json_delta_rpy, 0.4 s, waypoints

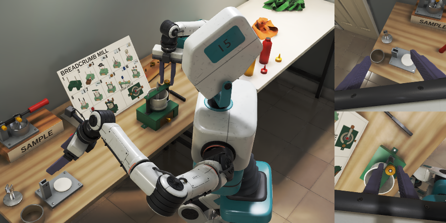R 307 -325 171, 2 0 -100, -100 8 -2, 35. L 562 285 253, 65 -3 -76, -5 -100 0, 102. Base. Camera 73 1148 1231, 12 -76 -64, -99 -17 2

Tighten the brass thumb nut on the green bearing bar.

{"right": {"position": {"x": 0.0, "y": 0.0, "z": 0.1}, "rotation": {"roll": -1.0, "pitch": 0.2, "yaw": 54.0}}, "left": {"position": {"x": 0.1, "y": 0.0, "z": 0.0}}, "base": {"forward": 0.0, "left": 0.1, "turn_left": 0.0}}
